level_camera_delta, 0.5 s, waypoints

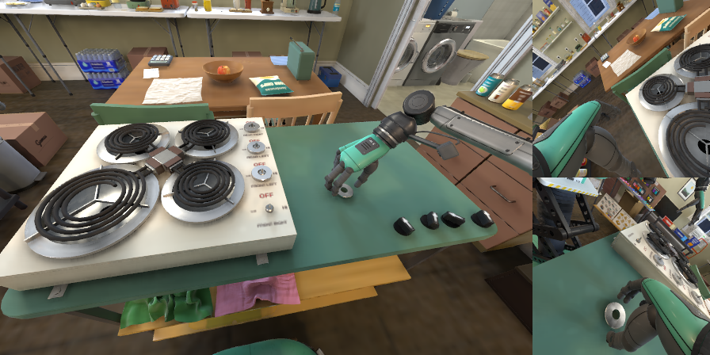R 223 371 324, -1 100 0, -95 0 -30, 59, tips 15 10 124, 24 84 125, 6 84 125, -10 41 66, -22 39 59. L -444 169 253, 0 100 0, 17 0 -99, 96, tips 15 12 123, 21 -106 124, 4 -106 125, -13 -107 122, -28 -104 102. Base. Head -10 33. Camera 1193, 3 73 68, 100 -4 0

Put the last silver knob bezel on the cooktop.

R500507499500500500491t500505500i500495500m500495500r500500499l501500500 L500500500 B500500500
